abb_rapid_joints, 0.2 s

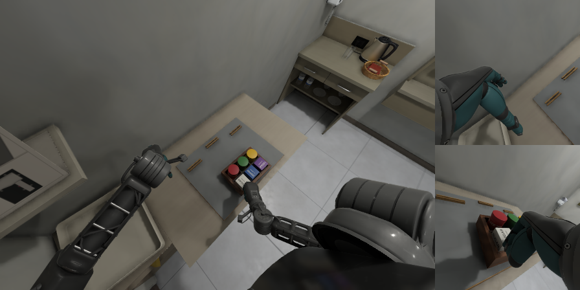R joints -49 14 -17 117 -65 -54 99, 243 -272 103, 26 -12 -96, 70 -65 28, 0, tips 21 44 80, 17 48 125, 6 43 74, -10 40 66. L joints 62 18 -77 102 30 -85 68, 517 -50 357, 0 0 -100, -98 18 0, 96, tips 15 12 123, 21 -106 124, 4 -106 125, -13 -107 122. Torso joints 561. Base. Camera 207 -45 927, 34 -33 -88, -69 -72 0
T_ROB_R: MoveAbsJ [-48.5,13.7,-17.3,117.2,-64.7,-54.1,99.0], vmax, fine, tool0;
T_ROB_R: g_MoveTo 0.0;
T_ROB_R: Set_thumb [21.1,44.2,80.4];
T_ROB_R: Set_index [17.1,48.2,124.6];
T_ROB_R: Set_middle [6.1,43.4,74.4];
T_ROB_R: Set_ring [-9.9,40.5,66.4];
T_ROB_L: MoveAbsJ [61.7,18.0,-76.6,102.3,30.1,-85.0,67.6], vmax, fine, tool0;
T_ROB_L: g_MoveTo 96.0;
T_ROB_L: Set_thumb [15.1,12.0,123.1];
T_ROB_L: Set_index [21.1,-105.7,124.2];
T_ROB_L: Set_middle [4.0,-106.3,125.3];
T_ROB_L: Set_ring [-12.5,-106.9,121.6];
Set_torso [561.4];
Set_base [0.0,0.0,0.0];

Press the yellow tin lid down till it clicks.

T_ROB_R: MoveAbsJ [-48.2,13.6,-17.2,116.6,-64.5,-53.8,99.1], vmax, fine, tool0;
T_ROB_R: Set_thumb [20.7,44.0,80.1];
T_ROB_R: Set_index [17.0,48.7,124.8];
T_ROB_R: Set_middle [6.1,43.4,74.3];
T_ROB_R: Set_ring [-10.0,40.1,66.4];
Set_base [-0.2,0.0,0.0];
